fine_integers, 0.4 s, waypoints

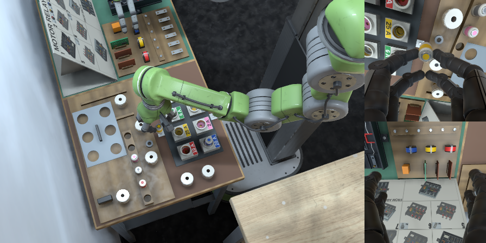R 415 -331 208, 0 0 -100, 0 100 0, 126, tips 18 -74 147, 18 74 147, -18 74 147, -18 -74 147. L 430 37 131, 1 0 -100, 98 21 1, 17, tips 19 17 146, 18 -16 146, -18 -8 144, -18 8 143. Base. Camera 513 488 1261, -13 -35 -93, -94 33 1
41458,-33073,20821,0,31393,-31,12610,1842,-7385,14667,1842,7366,14673,-1842,7366,14673,-1842,-7366,14673,43029,3661,13062,19648,24343,113,1708,1858,1699,14629,1842,-1609,14629,-1842,-774,14355,-1842,823,14341,0,0,0

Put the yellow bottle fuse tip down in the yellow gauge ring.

41451,-33035,20846,2,31385,-58,12610,1842,-7381,14669,1842,7362,14675,-1842,7362,14674,-1842,-7362,14674,36650,3739,9128,20168,24110,60,246,1858,1204,14488,1842,-842,14316,-1842,-769,14360,-1842,812,14344,0,-3,0
